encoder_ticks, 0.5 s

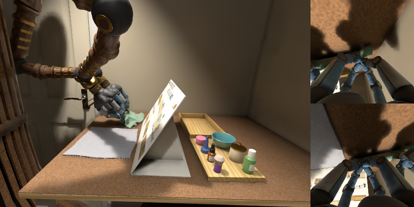R joints 0 61 -129 105 15 -87 97, 452 126 54, 61 6 -79, 63 57 53, 4, tips 0 -5 177, 11 1 172, 2 18 175, -13 4 179. L joints -8 -31 7 122 -2 -54 -51, 477 279 54, 61 6 -79, -48 82 -31, 0, tips 0 3 175, 14 -4 175, 2 -9 169, -11 -5 176. Torso joints 663. Base. Camera 505 -675 349, 17 95 -27, 99 -17 4
2051,2741,577,3238,2220,1059,3150,4,0,-5,177,11,1,172,2,18,175,-13,4,179,1956,1697,2129,3437,2023,1435,1473,0,0,3,175,14,-4,175,2,-9,169,-11,-5,176,663,0,0,2048

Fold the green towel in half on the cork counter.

2015,2695,571,3223,2198,1031,3178,0,0,18,159,-12,0,155,0,-12,154,26,0,148,1960,1633,2131,3432,2030,1504,1475,0,0,-17,160,-15,0,153,0,6,158,23,0,150,663,0,0,2048
